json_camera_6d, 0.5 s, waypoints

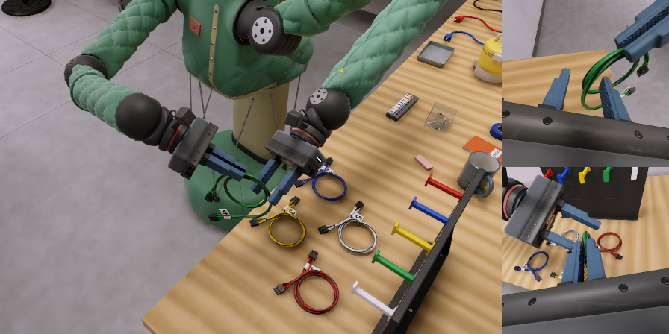R -24 9 771, 87 48 12, -30 69 -66, 6. L 29 50 787, -60 80 -10, -61 -37 70, 42. Camera 826, 1 -68 -73
{"right": {"position": [-0.024, 0.009, 0.771], "rotation": [0.402, -0.534, -0.744, -0.297, 0.693, -0.657], "gripper": 0.006}, "left": {"position": [0.029, 0.050, 0.787], "rotation": [-0.516, -0.479, -0.710, -0.614, -0.371, 0.697], "gripper": 0.042}}

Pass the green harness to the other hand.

{"right": {"position": [-0.023, 0.009, 0.771], "rotation": [0.402, -0.534, -0.744, -0.296, 0.693, -0.657], "gripper": 0.000}, "left": {"position": [0.029, 0.050, 0.787], "rotation": [-0.516, -0.478, -0.711, -0.614, -0.373, 0.696], "gripper": 0.000}}
